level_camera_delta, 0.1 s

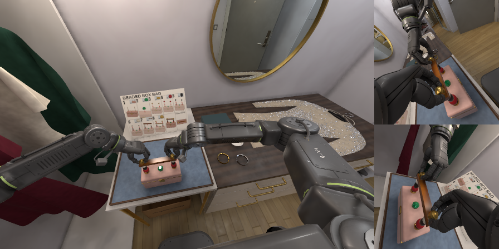R -63 487 294, -4 100 -7, -84 0 54, 14, tips 12 26 104, 20 54 105, 5 52 105, -8 36 47, -18 35 43. L -195 487 268, 3 100 -8, -95 0 -32, 15, tips 13 -25 104, 20 -53 105, 5 -52 104, -8 -34 48, -18 -34 44. Base. Camera 1538, 0 71 71, 100 0 0

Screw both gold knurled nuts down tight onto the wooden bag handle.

R500500500500534501486t502508498i499496499m500496498r499500500l500500500 L501500500500537500486t500491498i499505499m500503499r499499499l500499499 B500500500
